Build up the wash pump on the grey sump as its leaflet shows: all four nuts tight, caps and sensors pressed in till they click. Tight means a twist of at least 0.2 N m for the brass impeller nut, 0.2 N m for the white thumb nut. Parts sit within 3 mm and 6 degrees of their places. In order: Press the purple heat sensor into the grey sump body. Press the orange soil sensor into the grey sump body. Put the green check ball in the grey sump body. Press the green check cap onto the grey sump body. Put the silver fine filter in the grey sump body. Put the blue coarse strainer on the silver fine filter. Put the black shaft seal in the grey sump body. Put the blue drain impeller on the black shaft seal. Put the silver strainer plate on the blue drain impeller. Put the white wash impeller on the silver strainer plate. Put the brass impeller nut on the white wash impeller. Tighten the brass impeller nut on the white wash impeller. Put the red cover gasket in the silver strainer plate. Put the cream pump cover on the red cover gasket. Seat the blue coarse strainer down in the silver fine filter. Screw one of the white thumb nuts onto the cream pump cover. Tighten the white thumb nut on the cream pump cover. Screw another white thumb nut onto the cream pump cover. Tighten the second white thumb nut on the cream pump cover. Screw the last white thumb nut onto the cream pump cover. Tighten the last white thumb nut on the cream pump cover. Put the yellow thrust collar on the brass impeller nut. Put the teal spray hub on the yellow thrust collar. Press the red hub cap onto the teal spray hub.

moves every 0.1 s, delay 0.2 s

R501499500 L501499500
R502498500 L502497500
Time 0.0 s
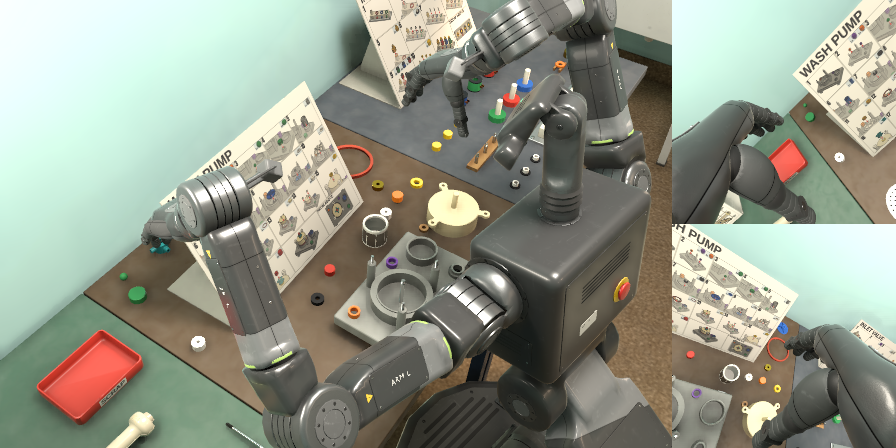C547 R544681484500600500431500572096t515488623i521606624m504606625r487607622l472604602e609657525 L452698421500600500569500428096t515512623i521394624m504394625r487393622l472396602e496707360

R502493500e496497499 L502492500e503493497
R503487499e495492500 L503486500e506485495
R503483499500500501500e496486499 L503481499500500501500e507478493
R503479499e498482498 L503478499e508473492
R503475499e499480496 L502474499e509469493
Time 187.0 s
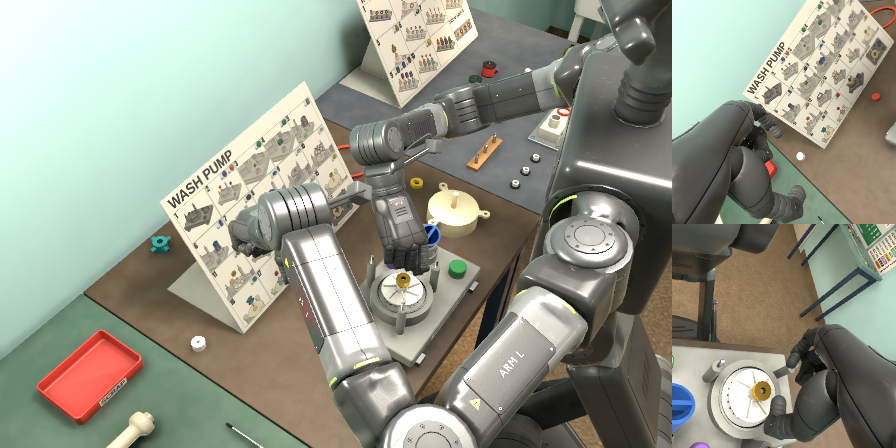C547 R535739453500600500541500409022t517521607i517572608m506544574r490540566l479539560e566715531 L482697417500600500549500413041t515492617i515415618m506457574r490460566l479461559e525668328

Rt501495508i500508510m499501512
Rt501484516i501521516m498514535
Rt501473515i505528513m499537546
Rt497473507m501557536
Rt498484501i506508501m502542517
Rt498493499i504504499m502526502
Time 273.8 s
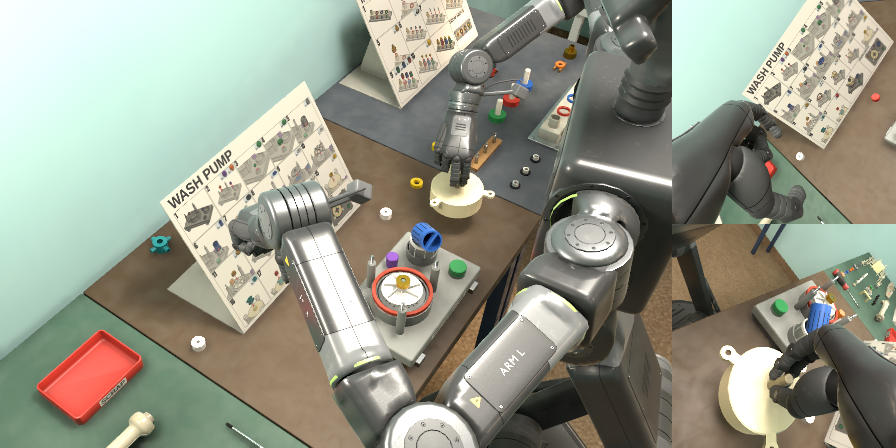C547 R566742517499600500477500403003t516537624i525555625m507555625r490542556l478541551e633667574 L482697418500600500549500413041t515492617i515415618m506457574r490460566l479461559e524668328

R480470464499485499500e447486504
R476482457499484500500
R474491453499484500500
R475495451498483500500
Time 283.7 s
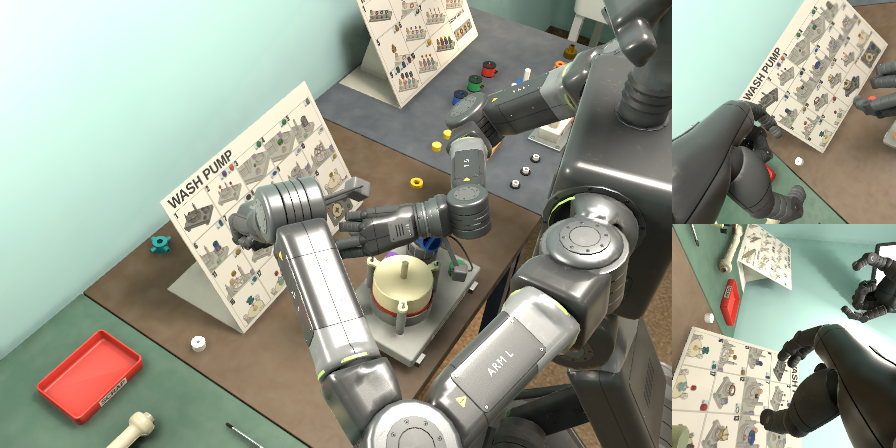C547 R508727457428550549433470432060t515509625i524584626m507584625r490540566l478540559e579720525 L482697422500600500543500410041t515492617i515415618m506457574r490460566l479461559e518668329

B475524430
B473526423
B472528419
B471528417
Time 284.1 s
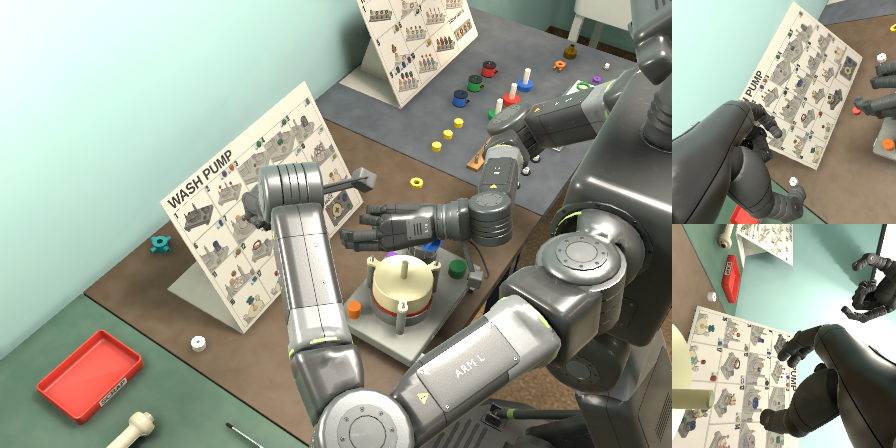C547 R518727462438549561422470445060t515509625i524584626m507584625r490540566l478540559e602720515 L487697432500600500526500403041t515492617i515415618m506457574r490460566l479461559e504668335

B471528417
B472528418
B473527422
B474525426
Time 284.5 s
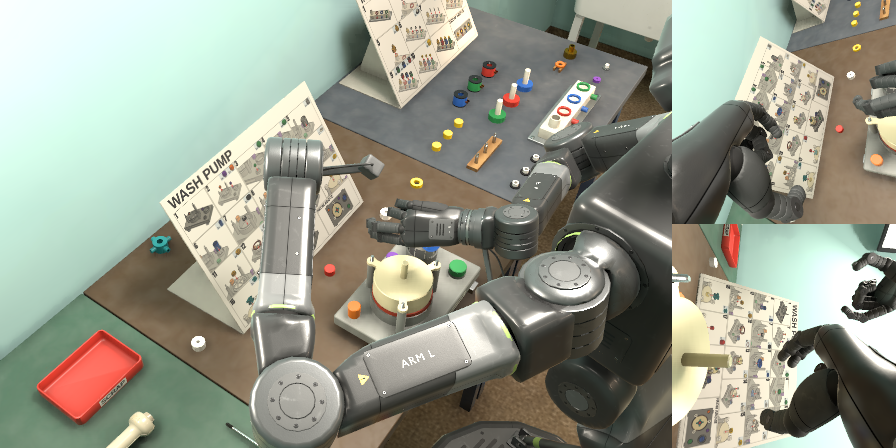C547 R532727465454549574411470465060t515509625i524584626m507584625r490540566l478540559e626720498 L494697443500600500503500400041t515492617i515415618m506457574r490460566l479461559e488668346

B476522433
B480519443
B483516452
B486512462
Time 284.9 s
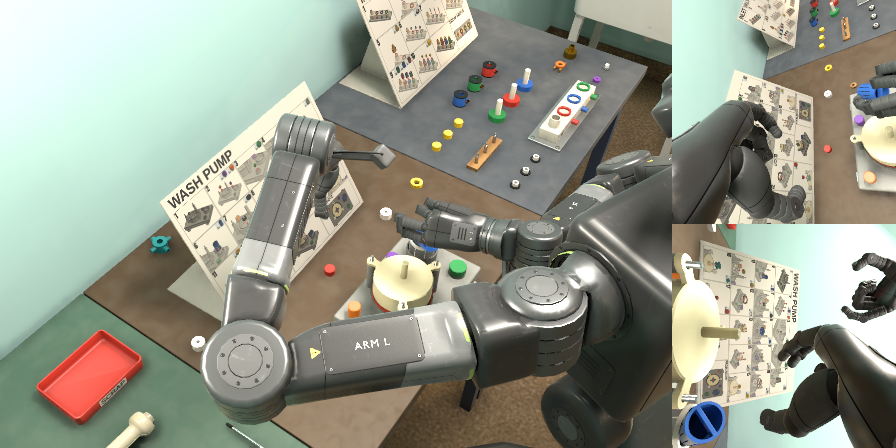C547 R544727465470549582406470483060t515509625i524584626m507584625r490540566l478540559e642720480 L503697452500600500483500402041t515492617i515415618m506457574r490460566l479461559e477668357

B490508474
B495504487
hold
hold
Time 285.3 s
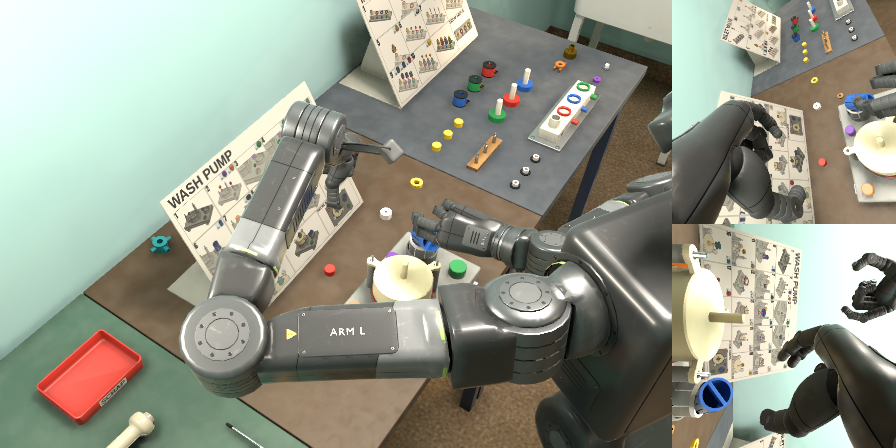C547 R550727465478549584405470493060t515509625i524584626m507584625r490540566l478540559e648720471 L507697455500600500473500404041t515492617i515415618m506457574r490460566l479461559e474668363

hold
hold
hold
hold
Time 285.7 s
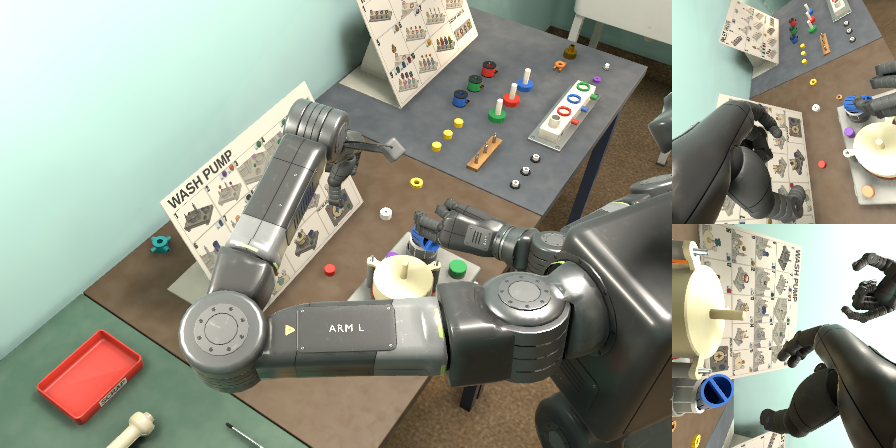C547 R550727465478549584405470493060t515509625i524584626m507584625r490540566l478540559e648720471 L508697456500600500473500404041t515492617i515415618m506457574r490460566l479461559e474668363

hold
hold
R502501500
R502511500
R503522499500499500500
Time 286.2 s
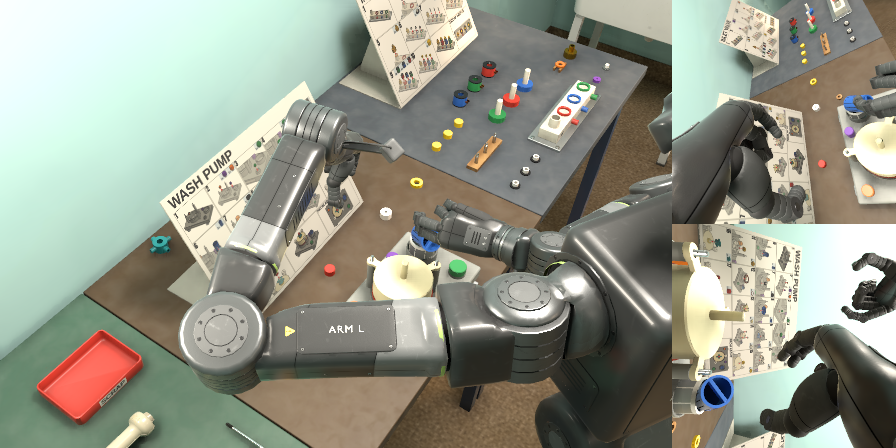C547 R550727465478549584405470493060t515509625i524584626m507584625r490540566l478540559e648720471 L507697456500600500473500404041t515492617i515415618m506457574r490460566l479461559e474668363

R504527499
R504528499501498500500
R503524500e508504497
R503519500500499501500e505502498
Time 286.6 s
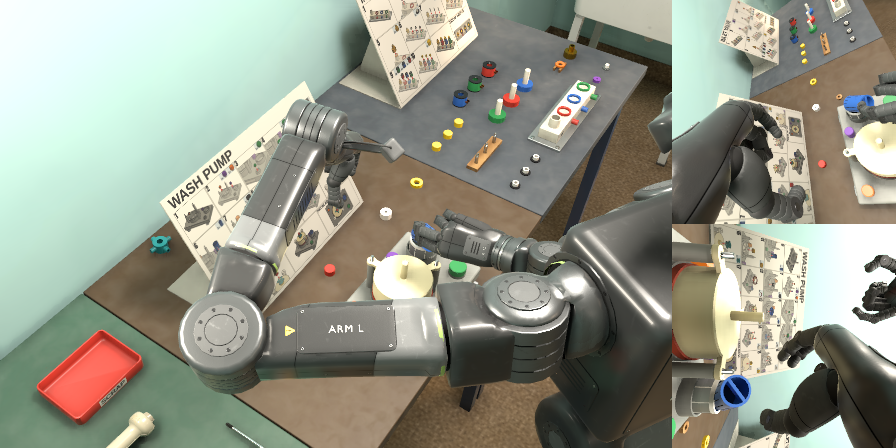C547 R551736465478549584405470492060t515509625i524584626m507584625r490540566l478540559e652723469 L507697456500600500473500404041t515492617i515415618m506457574r490460566l479461559e474668363

R502510500
hold
hold
hold
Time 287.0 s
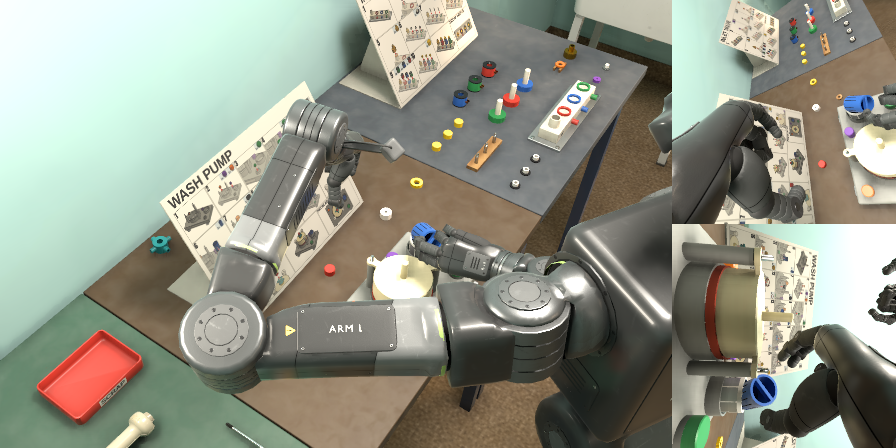C547 R551743465476549584405470491060t515509625i524584626m507584625r490540566l478540559e653724468 L507697456500600500473500404041t515492617i515415618m506457574r490460566l479461559e474668363

R499502507499501499500t500502500
R497505513499502499500t500507500i500498500m500497500r500501499
R495507516t500503500m500498500r500501500 L501499500
R496508516t500504500m500498500
R497507514t500509499i500495500m500495499r500500498l501500499
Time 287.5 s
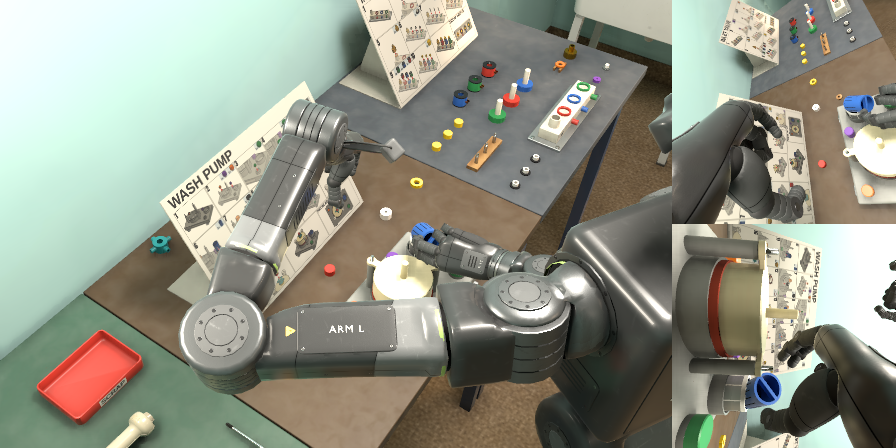C547 R550745468478550584405471493055t515513625i524583626m507583625r490540566l478540559e653724468 L507697456500600500473500404041t515492617i515415618m506457574r490460566l479461559e474668362

R499505510499500500500t500499500i500498500m500499500r500499500l500499500
R500502505r500500501
Rl500500501
Ri500501500
